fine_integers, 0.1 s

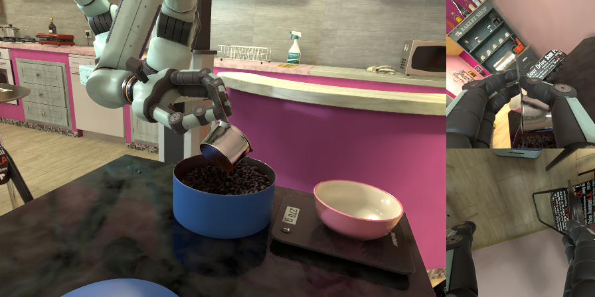R 659 62 977, 0 0 -100, 0 100 0, 152, tips 0 -92 177, 15 90 178, -15 90 178. L 394 720 966, -11 99 -1, 78 8 -62, 0, tips 0 8 176, 15 -11 177, -15 -9 178. Camera 760 1061 1074, -71 -62 -33, -67 74 6
65910,6167,97703,10,31411,0,15230,0,-9177,17671,1517,9017,17822,-1517,9017,17822,39383,72026,96641,-14123,-7858,-6230,0,0,802,17589,1517,-1138,17710,-1517,-935,17819

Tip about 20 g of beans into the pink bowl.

65891,6196,97717,9,31407,-5,15230,0,-9174,17672,1517,9012,17824,-1517,9012,17824,38685,76099,97425,-14438,-7415,-5048,0,0,-1903,16077,1517,1420,16358,-1517,1329,16661
